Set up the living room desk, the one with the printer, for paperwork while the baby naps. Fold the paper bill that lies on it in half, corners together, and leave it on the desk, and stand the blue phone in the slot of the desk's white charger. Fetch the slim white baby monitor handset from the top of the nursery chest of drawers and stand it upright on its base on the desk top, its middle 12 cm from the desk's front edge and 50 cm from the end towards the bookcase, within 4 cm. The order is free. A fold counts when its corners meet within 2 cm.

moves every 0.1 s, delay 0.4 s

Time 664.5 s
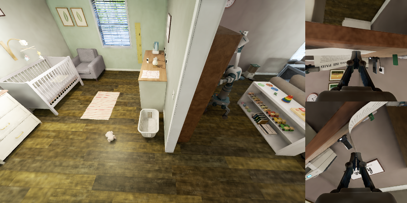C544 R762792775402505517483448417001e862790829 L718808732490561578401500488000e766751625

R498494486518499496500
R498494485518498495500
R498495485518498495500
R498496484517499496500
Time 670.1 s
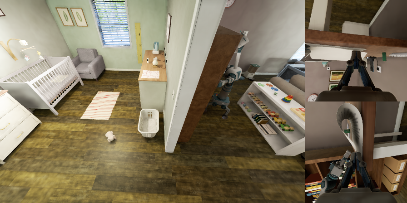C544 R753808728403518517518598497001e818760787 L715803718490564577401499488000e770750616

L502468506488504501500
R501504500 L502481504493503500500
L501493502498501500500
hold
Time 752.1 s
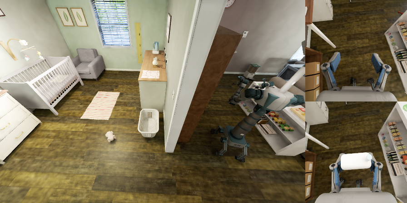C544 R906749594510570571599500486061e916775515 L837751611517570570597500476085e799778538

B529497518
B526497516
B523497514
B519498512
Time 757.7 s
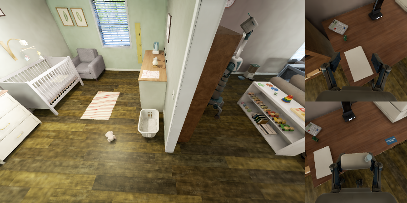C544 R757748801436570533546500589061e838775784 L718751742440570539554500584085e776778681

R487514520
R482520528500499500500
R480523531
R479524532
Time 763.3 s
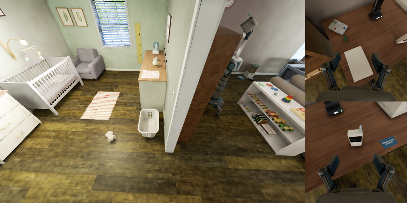C544 R754776830435569531543500590092e855779791 L718751742440570539555500584085e776778681

hold
hold
hold
hold
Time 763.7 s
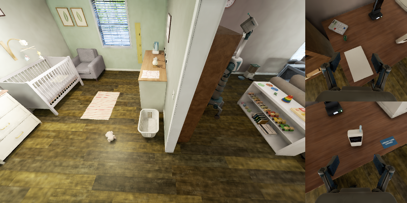C544 R754776830435569531543500590092e855779791 L718751742440570539555500584085e776778681

hold
hold
hold
hold
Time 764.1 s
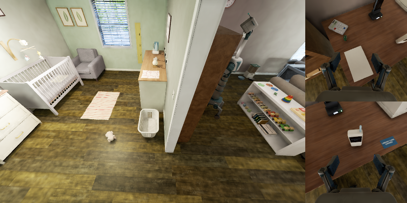C544 R754776830435569531543500590092e855779791 L718751742440570539555500584085e776778681

done
